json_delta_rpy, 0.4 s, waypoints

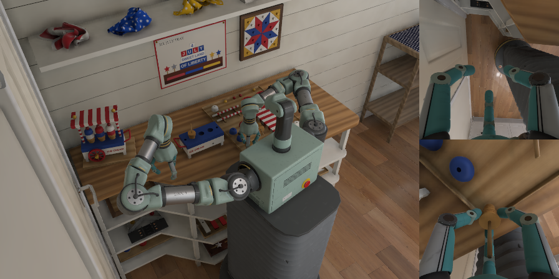R 378 -171 59, 0 0 -100, -98 -22 0, 33, tips 0 -24 146, 22 12 146, -22 12 146. L 304 337 280, 0 0 -100, 42 -91 0, 60, tips 0 38 147, 33 -18 146, -33 -19 147. Base. Camera -633 795 1395, 59 -43 -68, -62 -79 -4

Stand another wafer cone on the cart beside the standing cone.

{"right": {"position": {"x": 45.0, "y": 38.0, "z": 79.5}, "rotation": {"roll": 0.0, "pitch": 0.0, "yaw": 2.4}, "grip": 0.13, "thumb": {"thumb_x": 0.0, "thumb_y": 12.4, "thumb_z": -4.7}, "index": {"index_x": -16.0, "index_y": -9.2, "index_z": -7.7}, "middle": {"middle_x": 15.6, "middle_y": -9.2, "middle_z": -7.6}}, "left": {"position": {"x": -0.3, "y": 0.0, "z": 0.1}, "thumb": {"thumb_x": 0.0, "thumb_y": 0.2, "thumb_z": -0.7}, "index": {"index_x": 0.4, "index_y": -0.1, "index_z": 0.1}, "middle": {"middle_x": -0.2, "middle_y": 0.5, "middle_z": -0.4}}, "base": {"forward": 0.1, "left": 0.0, "turn_left": 0.0}}
